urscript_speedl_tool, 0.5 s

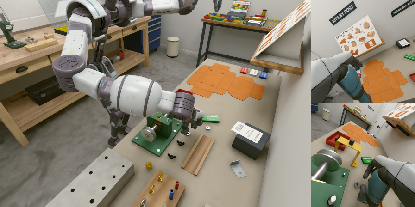R 168 614 563, 0 100 0, 75 0 66, 11, tips 24 36 133, 26 80 135, 8 54 93. L 293 194 1154, 0 100 0, -91 0 42, 119, tips 22 14 152, 30 -130 154, 6 -130 154. Base. Camera 656, 0 63 78, 100 0 0

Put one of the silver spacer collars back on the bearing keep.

speedl(in_tool([0.023, 0.002, 0.063, -0.02, 0.00, 0.00]), a=5) # right
rq_move(233) # right
set_thumb([0.000, 0.000, 0.000]) # right
set_index([0.000, 0.000, 0.000]) # right
set_middle([0.000, 0.000, 0.000]) # right
speedl(in_tool([0.000, 0.000, 0.000, 0.00, 0.00, 0.00]), a=5) # left
rq_move(0) # left
set_thumb([0.000, 0.000, 0.000]) # left
set_index([0.000, 0.000, 0.000]) # left
set_middle([0.000, 0.000, 0.000]) # left
set_base([0.000, 0.000, 0.000])
